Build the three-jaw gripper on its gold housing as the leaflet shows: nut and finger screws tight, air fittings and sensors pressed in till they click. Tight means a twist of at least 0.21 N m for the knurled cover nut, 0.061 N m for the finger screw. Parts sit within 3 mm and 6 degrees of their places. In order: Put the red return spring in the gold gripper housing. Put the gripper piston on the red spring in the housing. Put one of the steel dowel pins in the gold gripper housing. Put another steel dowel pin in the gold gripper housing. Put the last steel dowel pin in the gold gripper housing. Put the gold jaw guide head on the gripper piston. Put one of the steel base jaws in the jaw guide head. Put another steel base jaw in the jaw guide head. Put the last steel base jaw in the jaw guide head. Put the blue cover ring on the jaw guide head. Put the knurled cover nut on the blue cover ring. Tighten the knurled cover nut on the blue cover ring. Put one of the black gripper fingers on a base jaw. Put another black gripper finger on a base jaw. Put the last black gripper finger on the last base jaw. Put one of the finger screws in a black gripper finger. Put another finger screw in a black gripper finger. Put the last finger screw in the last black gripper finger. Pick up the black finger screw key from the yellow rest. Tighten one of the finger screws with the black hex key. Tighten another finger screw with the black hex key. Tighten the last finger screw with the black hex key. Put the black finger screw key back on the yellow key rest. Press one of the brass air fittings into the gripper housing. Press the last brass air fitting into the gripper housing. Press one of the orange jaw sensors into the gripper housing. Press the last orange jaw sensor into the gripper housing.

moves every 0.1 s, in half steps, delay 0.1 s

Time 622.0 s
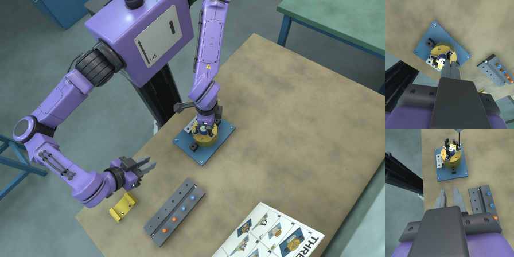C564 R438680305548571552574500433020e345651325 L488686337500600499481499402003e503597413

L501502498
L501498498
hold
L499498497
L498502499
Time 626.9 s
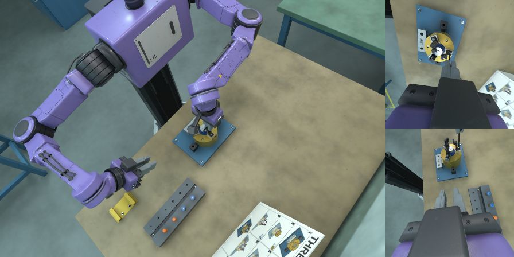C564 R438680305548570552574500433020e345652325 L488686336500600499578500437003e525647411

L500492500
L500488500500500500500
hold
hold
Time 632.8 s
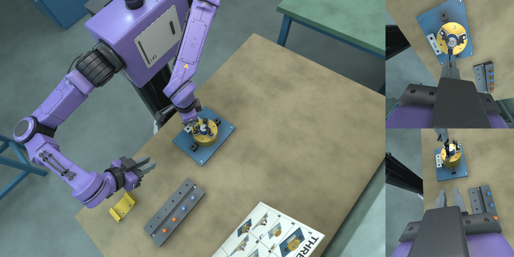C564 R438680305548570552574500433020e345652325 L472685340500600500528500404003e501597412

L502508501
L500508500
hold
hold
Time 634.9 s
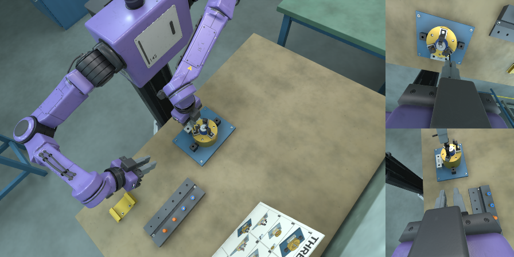C564 R438680305548571552574500433020e345651326 L472686340500600500421500439003e513610410

L500502500502638501500
L500502500500638500500e529556496
L500502500499636502500
L500502500499636502500e524556497
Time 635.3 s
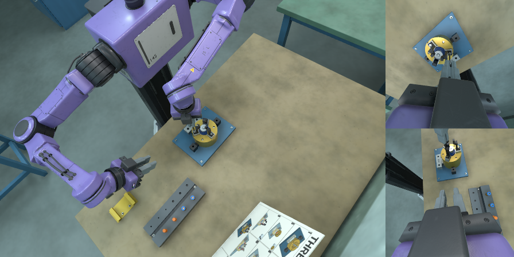C564 R438680305548570552574500433020e345651326 L472686340500600500402500520003e518619409

L500502500499636502500e517560493
L500502500500638500500
L500502500500638500500e511558495
L500502500500638500500
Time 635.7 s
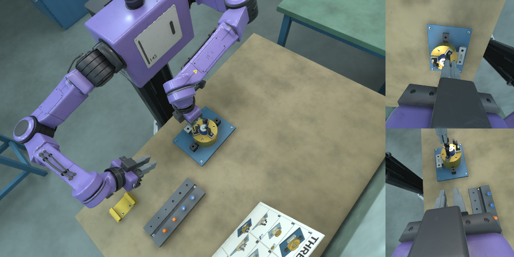C564 R438680305548571552574500433020e345651325 L472686340500600500450500587003e521628408

L500502500499638502500e507558497
L500502500499636502500e502560494
L500502500499636502500
L499504502500636500500e497558498
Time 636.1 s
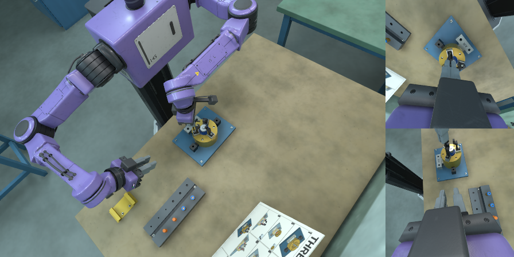C564 R438680305548571552574500433020e345651325 L472686340500600500533500595003e522638408

Re499506502 L499504502500638500500
L497504501502638501500
L498504499502638501500e485552494
L499504502502638501500
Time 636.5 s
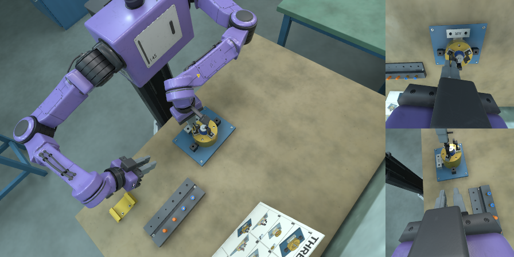C564 R438680305548570552574500433020e345652326 L472686340500600500588500547003e521646407

L499504502501636503500
L499504502501636503500e492532502
L499504502502638501500e491520499
L499504502500630500500
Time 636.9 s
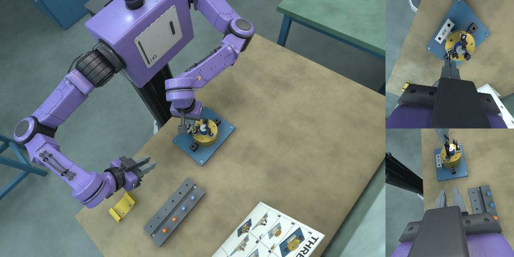C564 R438680305548570552574500433020e345652325 L472686340500600500589500455003e518653407

L499504502500590500500
L500504500502544501500
hold
hold
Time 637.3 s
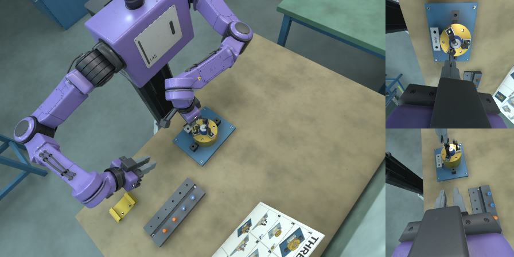C564 R438680305548571552574500433020e345652326 L472686340500600500557500418003e517655406

L499504502500500500500
hold
hold
L500496500502486501500
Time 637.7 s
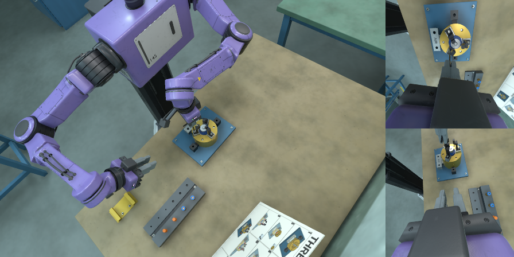C564 R438680305548571552574500433020e345652326 L472686340500600500556500417003e517655407

L500490500502466501500
L500486500500426500500e512466501
L499486502500392500500e514452500
L499492502500370500500e517450504
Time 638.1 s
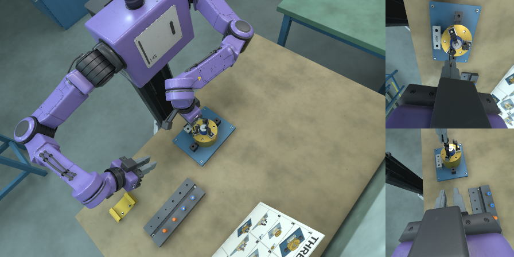C564 R438680305548570553574500433020e345652326 L472685340500600500571500430003e518652406

L502498501500362500500e513446502
L500500500500360500500
L502500501500360500500e509446504
L500500500500360500500
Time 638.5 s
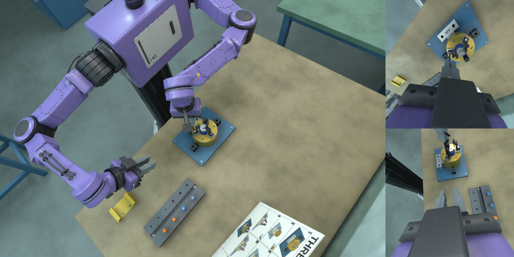C564 R438680305548571552574500433020e345652326 L472684340500600500599500516003e521640407

L500500500500362500500e502452504
L500500500500362500500
L502498501500360500500e498448506
L502498501500360500500
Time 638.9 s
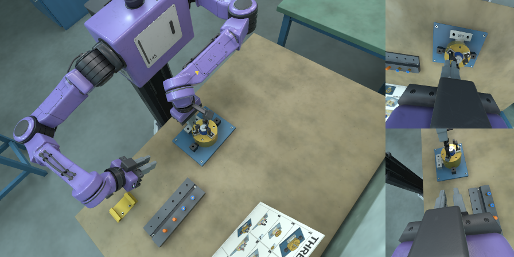C564 R438680305548570552574500433020e345652326 L472684340500600500552500585003e521630408

L502498501500360500500e491446506
L500500500500360500500
L500500500500360500500e484448506
L500500500500360500500
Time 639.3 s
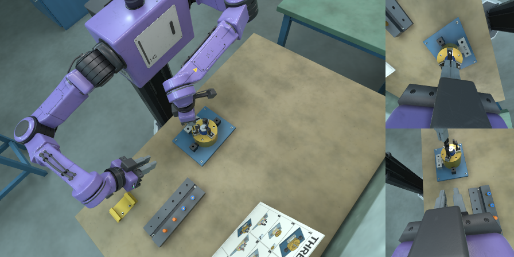C564 R438680305548570552574500433020e345652325 L472684340500600500478500598003e520623409

L500500500500360500500e476450503
L500500500500362500500
L500498500500362500500e471450507
L500498500500360500500
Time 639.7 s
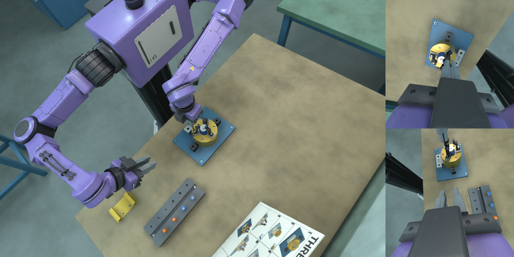C564 R438680305548570552574500433020e345652325 L472684340500600500411500546003e516613410

L502500501500360500500e464452507
L502500501500360500500
L499500502499360502500e458456508
L500498500500360500500
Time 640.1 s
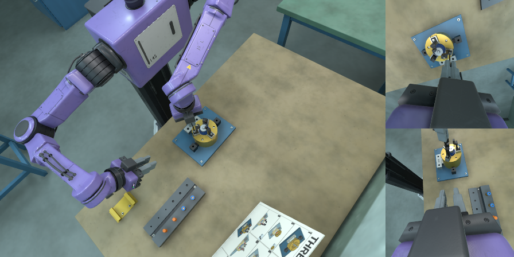C564 R438680305548570552574500433020e345652325 L472684340500600500412500453003e507602411

L500498500500368500500e454462507
L501498498500410500500
L502500501500456500500
hold
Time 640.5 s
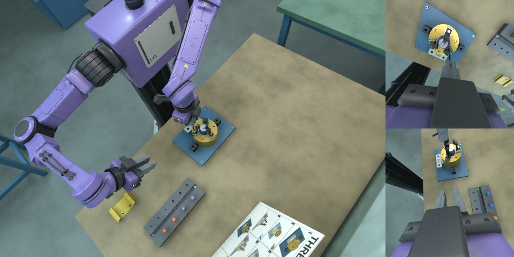C564 R438680305548570552574500433020e345652326 L472684340500600500464500407003e501597412

hold
hold
hold
L498502499
L498506499498500499500
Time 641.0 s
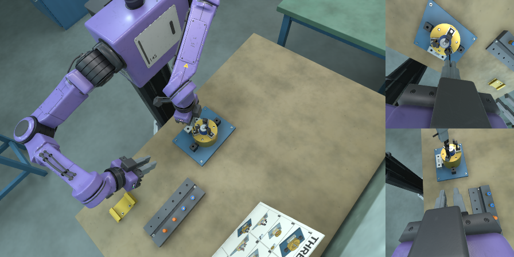C564 R438680305548570552574500433020e345652326 L472684340500600500466500406003e501597412

L498508499
L499510502
hold
hold
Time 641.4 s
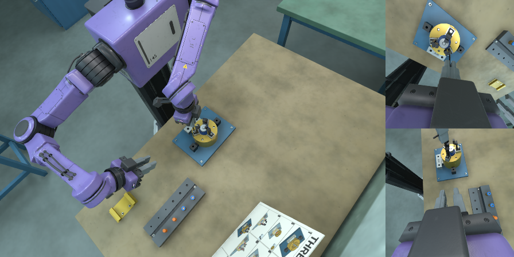C564 R438680305548571552574500433020e345652326 L472685340501600500466500406003e500597412

hold
L500502500
L500498500
L500496500
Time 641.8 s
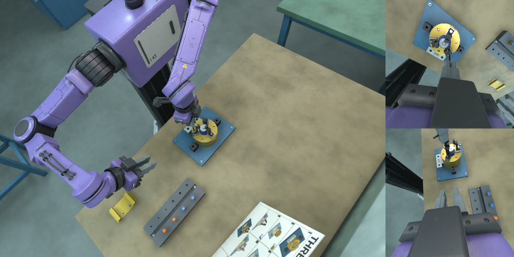C564 R438680305548571552574500433020e345652326 L472685340501600499466500406003e500597412

L502498501
L502502501
L502508501
L500508500
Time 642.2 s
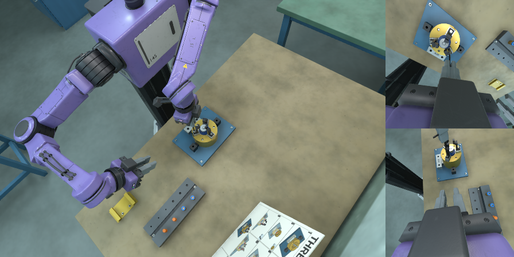C564 R438680305548570552574500433020e345652326 L472685340500600500466500406003e500597412

hold
hold
L500502500
L500498500
L498496499e507504500
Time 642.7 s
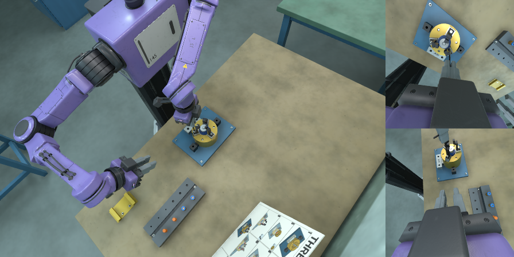C564 R438680305548571552574500433020e345652326 L472685340500600500466500406003e500597412

L497498501e513508499
L497502501e515512496
L500508500e512512496
L500508500
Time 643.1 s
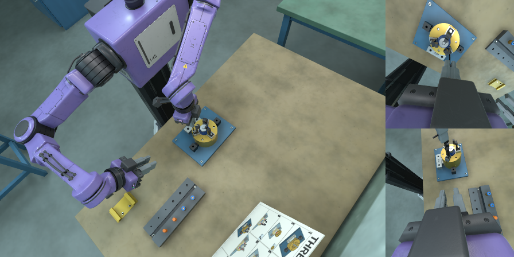C564 R438680305548570552574500433020e345652326 L471685340500600500466500406003e502598412

hold
hold
hold
L500502500
L500498500
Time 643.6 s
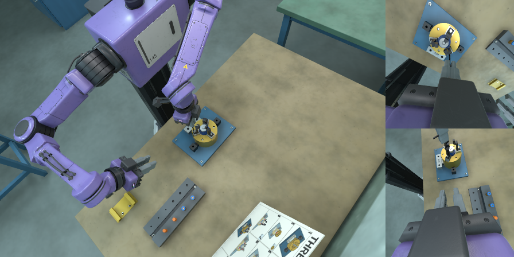C564 R438680305548571552574500433020e345652326 L471685340500600500466500406003e502599411

L502496501
L502498504
L502502504
L501508503
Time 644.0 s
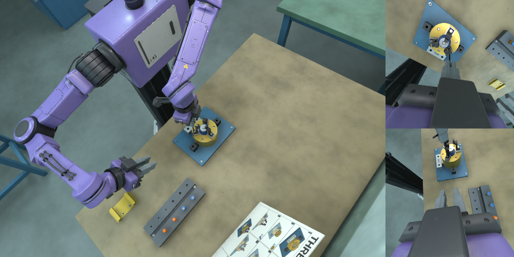C564 R438680305548570552574500433020e345652326 L471685340500600500466500406003e502598412

L500508500
hold
hold
hold
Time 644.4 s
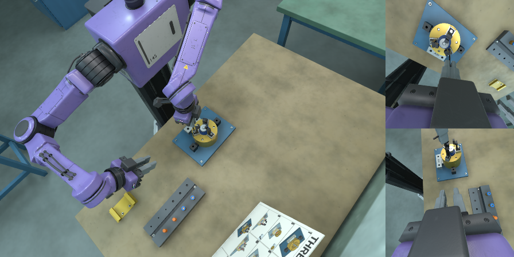C564 R438680305548571552574500433020e345652326 L471686340500600500466500406003e502598411

L500502500500550500500
L500502500502598501500e541534494
L500502500502634501500
L500502500501642503500e553554493
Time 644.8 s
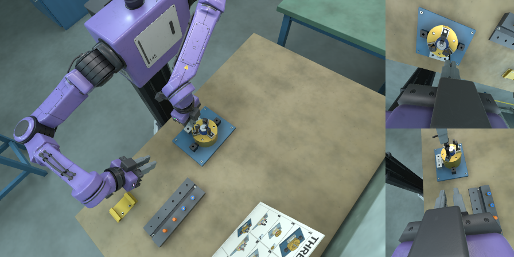C564 R438680305548570552574500433020e345652326 L471686340501600500435501424003e505600411

L500502500501644503500
L500502500499644502500e543556493
L500502500500642500500e539558493
L500502500500642500500
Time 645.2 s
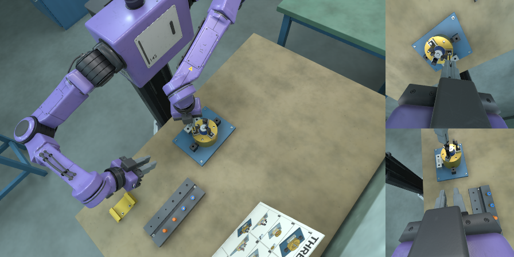C564 R438680305548571552574500433020e345652326 L472686340500600500401500514003e515612410

L498502499500642500500e529560493
L499502502500644500500
L499502502499644502500e523562494
L499502502501644503500
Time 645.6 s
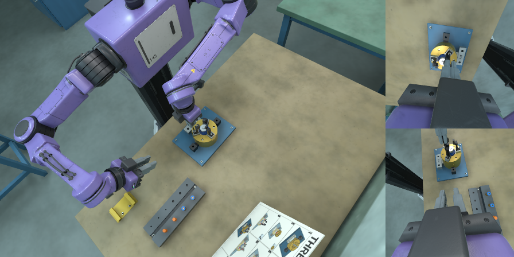C564 R438680305548571552574500433020e345652326 L472686341501600500448501586003e519622409

L498502499502642501500e513564495
L497502501502642501500
L497502501499642502500e509564497
L499502502501644503500
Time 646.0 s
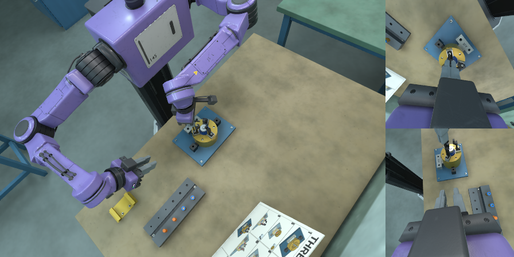C564 R438680305548571552574500433020e345652326 L472686340501600500534500594003e521632408

L499502502501644503500e504564498
L499504502502644501500
L497504501502644501500e492558494
L497504501502644501500e489556495
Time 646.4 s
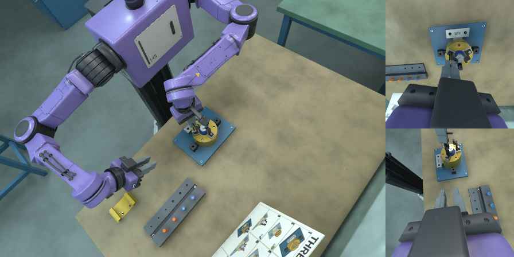C564 R438680305548570552574500433020e345652326 L472686340501600500595499533003e521642407

L499504502502642501500e486558495
L499504502501642503500
L499504502501642503500e484560501
L499504502502636501500
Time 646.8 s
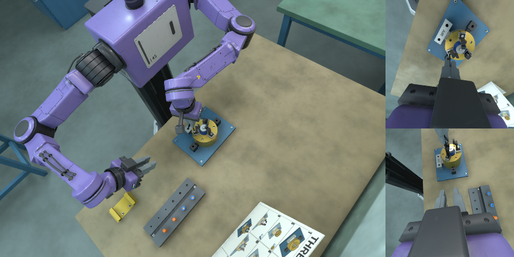C564 R438680305548571552574500433020e345652325 L472686340500600500590500457003e520649407

L497504501500594500500
L497504501500548500500
hold
hold
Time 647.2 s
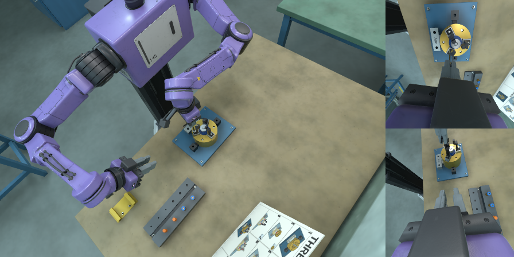C564 R438680305548571552574500433020e345652326 L472686340501600499556499417003e517655407

hold
L499496502502486501500
L499490502502466501500e502484497
L499486502501426503500e510470500
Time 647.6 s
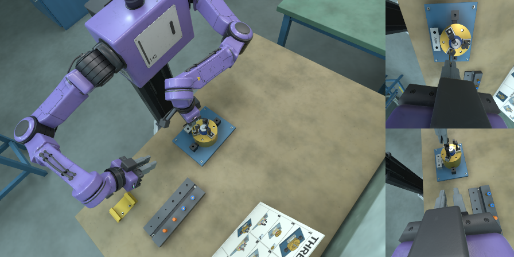C564 R438680305548570553574500433020e345652326 L472686340500600500562500422003e518654406

L499488502499392502500e514456500
L502492501500370500500e518446503
L500496500500362500500e515446503
L501498498500360500500
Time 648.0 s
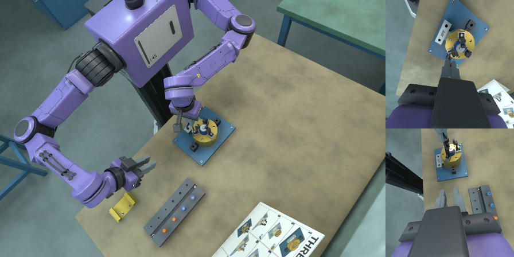C564 R438680305548571552574500433020e345652326 L471684341500600500599500483003e520646407

L500500500500360500500e509448504
L500500500500360500500
L499500502500360500500e502446504
L502500501500360500500
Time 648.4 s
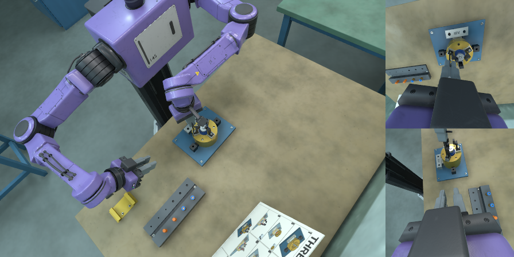C564 R438680305548571552574500433020e345652326 L471684340500600500576500565003e521636407

L502500501500362500500e500448507
L500500500500362500500
L500498500500360500500e491452503
L500498500500360500500
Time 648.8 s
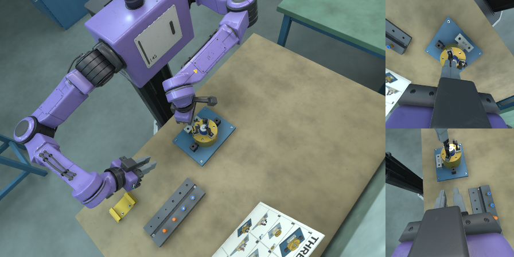C564 R438680305548570552574500433020e345652326 L471684340500600500500500600003e521626408

L500500500499360502500e487448505
L500500500500360500500
L500500500500360500500e478448507
L500498500500360500500
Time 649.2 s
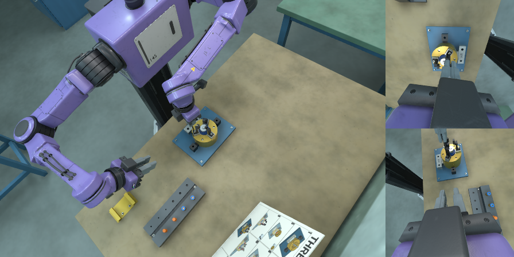C564 R438680305548571552574500433020e345652326 L471684340500600500431500572003e518618409

L502498501499362502500e474452506
L502498501499362502500
L500500500499360502500e467452506
L500500500500360500500
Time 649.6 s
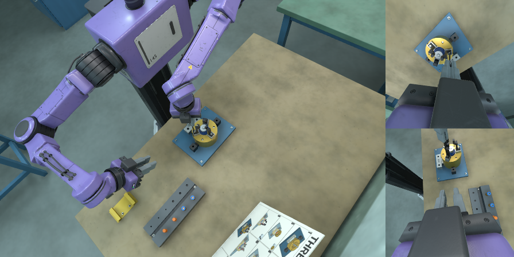C564 R438680305548570552574500433020e345652325 L471684340500600500401500483003e512607411

L500500500500360500500e457456507
L502500501500360500500
L502500501500368500500
L502498501500410500500e468474504
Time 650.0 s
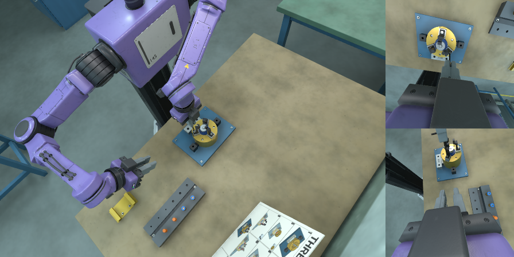C564 R438680305548570553574500433020e345652325 L471685340500600500440500420003e505600412

L500498500499456502500
hold
L502500501500498500500
hold
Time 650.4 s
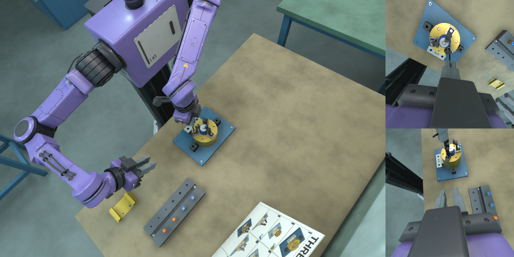C564 R438680305548571552574500433020e345652326 L472684340500600500466500406003e501597412

L500500500
hold
hold
L500504500
L500506500
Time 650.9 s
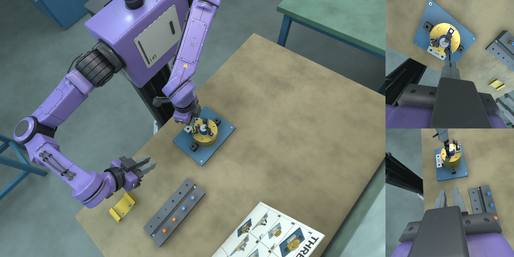C564 R438680305548570552574500433020e345652326 L471684340500600500466500406003e501597412

L500510500
L500510500
hold
hold
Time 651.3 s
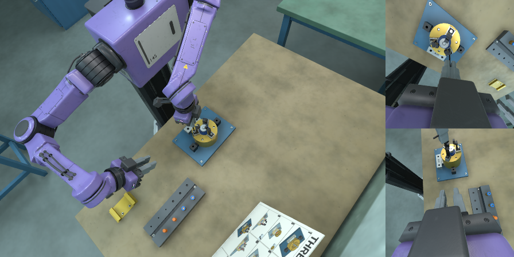C564 R438680305548571552574500433020e345652326 L472686340500600500466500406003e501598411

L500502500
hold
hold
L500502500500550500500
L500502500500600500500e539530496
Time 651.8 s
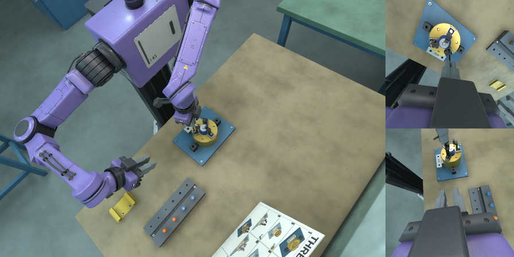C564 R438680305548570552574500433020e345652326 L471686340500600500460500408003e502598411

L500502500502634501500
L500502500501642503500e556552493
L500502500501644503500
L500502500499644502500e548556494
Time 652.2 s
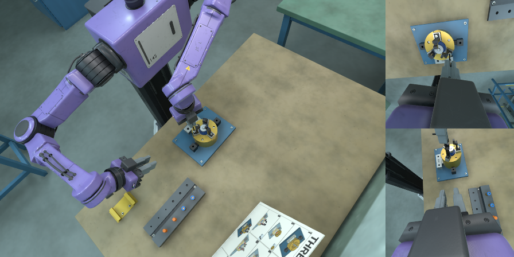C564 R438680305548571552574500433020e345652326 L472686340500600500405500469003e510606410

L500502500500644500500
L500502500500644500500e536558493
L500502500500644500500
L500504500500644500500e529562493
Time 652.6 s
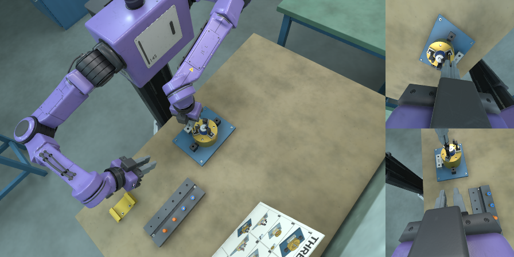C564 R438680305548570552574500433020e345652326 L472686340500600500411500545003e515613410

L499504502499644502500
L500504500501644503500e522566493
L498504499501644503500
L498504499502644501500e512566494
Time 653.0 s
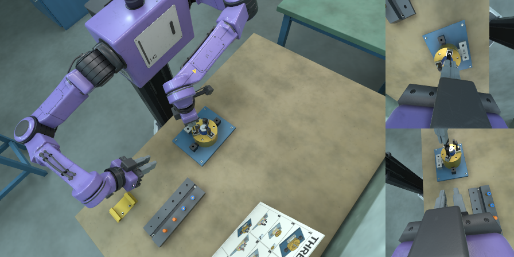C564 R438680305548571552574500433020e345652326 L472686340500600500490500599003e520626408

L497504501499644502500
L499504502499644502500e508562496
L499504502501644503500
L499504502502644501500e501560496
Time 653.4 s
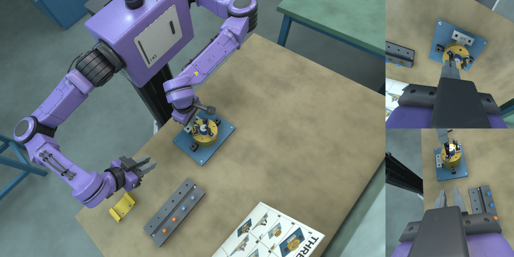C564 R438680305548571552574500433020e345652326 L472686340501600500571500571003e522635408

L499504502502646501500
L499504502502646501500e494564498
L499504502502644501500
L499504502501644503500e488562499
